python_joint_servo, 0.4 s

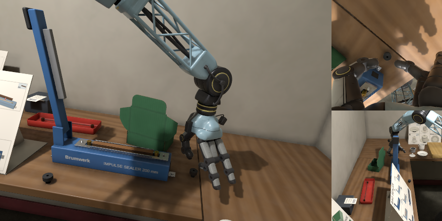R joints -8 56 -40 84 40 55 79, 794 -222 54, -1 0 -100, -54 -84 0, 38, tips 0 -32 158, 30 125 157, 0 29 160, -30 124 157. Torso joints 475. Camera 201 -344 437, 87 36 -34, 43 -90 12
arm.servo_j([-0.138, 0.972, -0.702, 1.475, 0.703, 0.965, 1.382])
arm.gripper.move(0.038)
arm.move_thumb(0.000, -0.032, 0.158)
arm.move_index(0.030, 0.125, 0.157)
arm.move_middle(0.000, 0.029, 0.160)
arm.move_ring(-0.030, 0.124, 0.157)
torso.move(0.475)

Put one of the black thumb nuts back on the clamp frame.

arm.servo_j([-0.135, 0.980, -0.695, 1.479, 0.708, 0.952, 1.379])
arm.move_thumb(0.000, -0.033, 0.158)
arm.move_index(0.030, 0.125, 0.156)
arm.move_ring(-0.030, 0.124, 0.158)
